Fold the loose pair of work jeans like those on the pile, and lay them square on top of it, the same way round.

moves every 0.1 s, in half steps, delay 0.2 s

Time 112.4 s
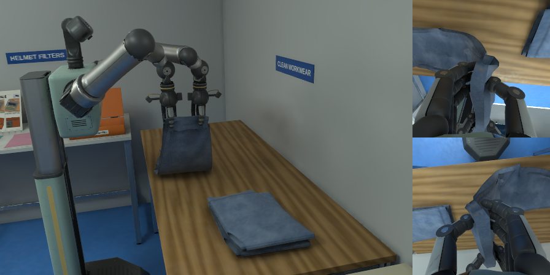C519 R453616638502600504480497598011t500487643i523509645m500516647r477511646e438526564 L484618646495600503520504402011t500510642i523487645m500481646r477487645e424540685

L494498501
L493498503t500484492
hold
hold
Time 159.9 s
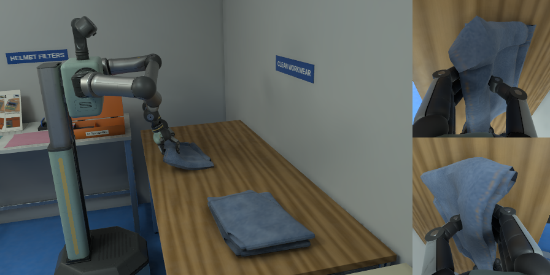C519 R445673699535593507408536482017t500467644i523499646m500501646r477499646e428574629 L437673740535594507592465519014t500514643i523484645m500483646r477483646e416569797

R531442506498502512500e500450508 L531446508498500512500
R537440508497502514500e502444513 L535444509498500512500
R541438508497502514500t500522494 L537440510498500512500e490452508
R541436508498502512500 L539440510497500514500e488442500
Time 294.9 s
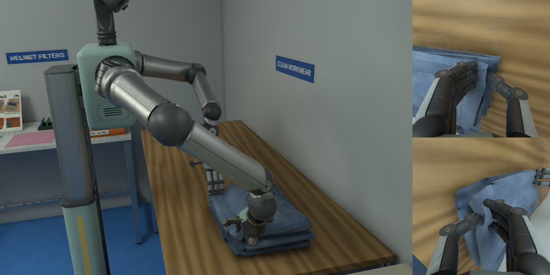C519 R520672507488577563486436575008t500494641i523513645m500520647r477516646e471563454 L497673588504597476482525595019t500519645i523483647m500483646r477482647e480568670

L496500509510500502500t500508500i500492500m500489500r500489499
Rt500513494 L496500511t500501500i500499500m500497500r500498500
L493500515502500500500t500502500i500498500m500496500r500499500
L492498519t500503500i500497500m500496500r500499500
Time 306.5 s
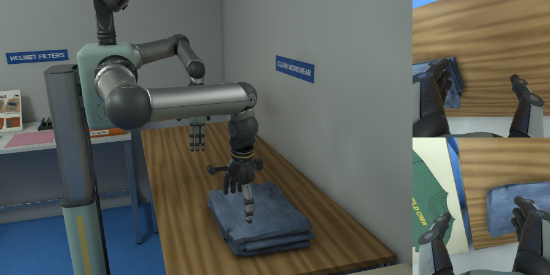C519 R514631484498599515476485596118t500431645i523567647m500567647r477567647e450549443 L482638631499599490506510599115t500567646i523434647m500434647r477434647e461539703

R498496502
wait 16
Re506500501
Re506500501
Re506500501
Re509448504
Re506498501
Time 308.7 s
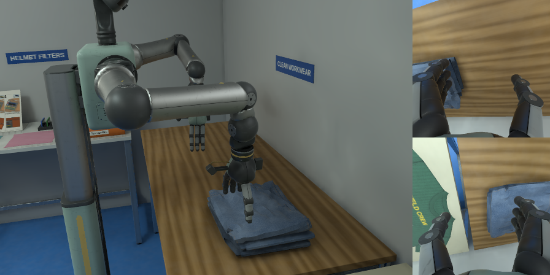C519 R514631484498599515476485596119t500430645i523567647m500567647r477567647e450549443 L482638631499599490506510599117t500568645i523434647m500434647r477434647e461539703

Re516404513
Re517380518 L498500502
R503492505498496500500e533342529
R506486511t500498500i500503500m500503500r500503500e547330538 L495498505t500503500i500497500m500497500r500497500e498492500
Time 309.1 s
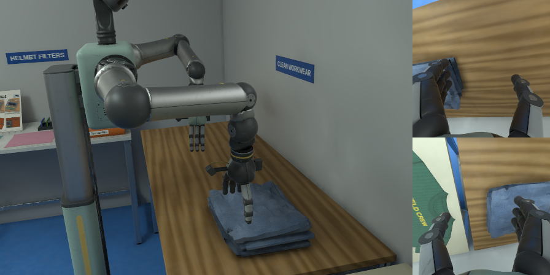C519 R513631484497599516477484596119t500430645i523567647m500567647r477567647e450549443 L482639631499599490506510599117t500568645i523434647m500434647r477434647e461539703

R510478522e557336542 L491492514502502498500
R510472531492480500500t500498500e561350543 L489486522r500497500
R508470538494476501500t500496500i500503500m500503500r500503500 L487486524500502500500t500504500i500496500m500496500r500496500
R503472544t500497500m500502500r500502500 L489486522500502500500t500502500i500497500m500498500r500497500
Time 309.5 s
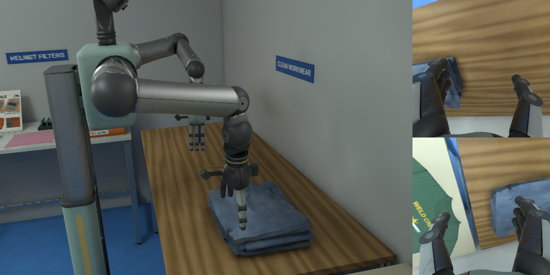C519 R510631478499598517484483597123t500429645i523570647m500570647r477570647e444540442 L482637632500600491506509599121t500570645i523432647m500431647r477432647e461537703

R498480538496480501500t500497500i500503500m500503500r500503500 L492488519t500504500i500496500m500496500r500496500
R494488521t500498500 L493492513500502500500
hold
hold
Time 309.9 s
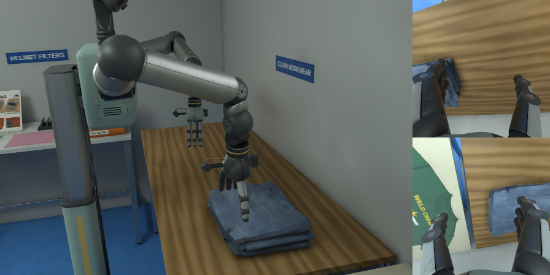C519 R511627483498599513474487596126t500425645i523573647m500573647r477573647e450522448 L480634637500600491508509599126t500574645i523427647m500427647r477427647e456536707

hold
hold
hold
hold
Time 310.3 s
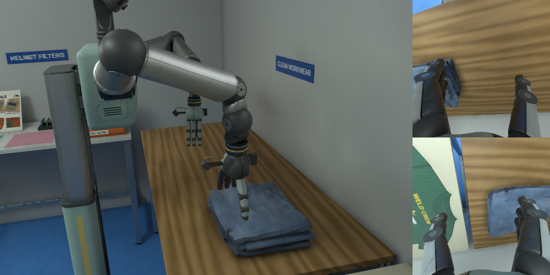C519 R510627482498599513474486596126t500424645i523574647m500574647r477574647e450522448 L479634637500600491508509599126t500576645i523426647m500426647r477426647e456536707

hold
hold
hold
hold
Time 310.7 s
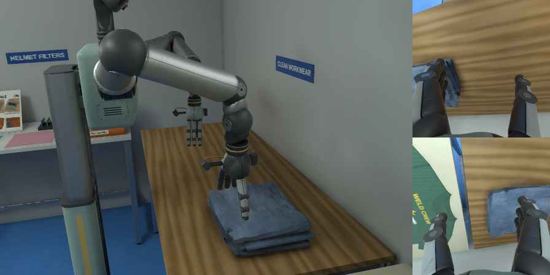C519 R510627482498599513474486596126t500424645i523574647m500574647r477574647e450522447 L479634637500600491508509599126t500576645i523426647m500426647r477426647e456536707

hold
hold
hold
hold
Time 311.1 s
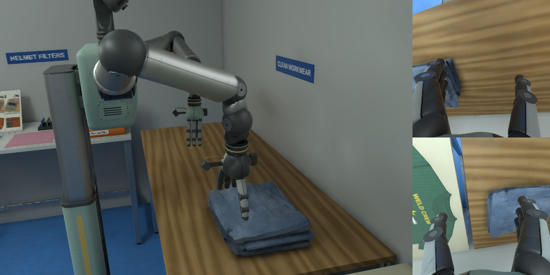C519 R510627482498599513474486596126t500424645i523574647m500574647r477574647e450522447 L479634637500600491508509599126t500576645i523426647m500426647r477426647e456536707

hold
hold
hold
hold
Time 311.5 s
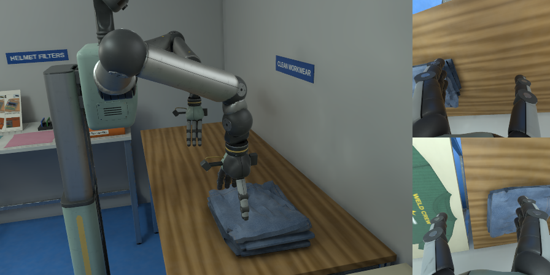C519 R510627482498599513474486596126t500424645i523574647m500574647r477574647e450522447 L479634637500600491508509599126t500576645i523426647m500426647r477426647e456536707

done
